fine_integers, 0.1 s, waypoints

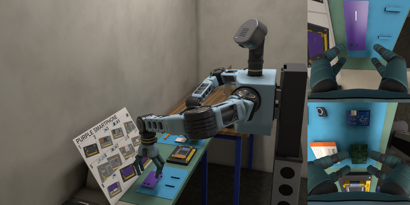R 366 -129 823, 0 0 -100, -100 2 0, 35, tips 19 -26 110, 19 25 110, -19 25 110, -19 -26 110. L 427 342 874, 0 0 -100, -100 -4 0, 63, tips 19 40 131, 19 -40 131, -19 -40 131, -19 40 131. Base. Camera -43 1345 1512, 38 -88 -29, -92 -39 -4
36595,-12888,82308,22011,-22353,27,3494,1856,-2571,11009,1857,2544,10994,-1857,2546,10993,-1857,-2571,11008,42739,34179,87367,-22602,21798,-80,6336,1857,4006,13087,1857,-3950,13110,-1857,-3958,13109,-1857,3979,13105,0,0,0

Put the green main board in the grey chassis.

36411,-12965,80708,22016,-22353,24,3478,1857,-2586,11015,1857,2570,11005,-1857,2572,11004,-1857,-2599,10977,42735,34199,87379,-22603,21799,-84,6392,1857,3952,13089,1857,-3906,13105,-1857,-3916,13103,-1857,3939,13101,-21,-21,-3
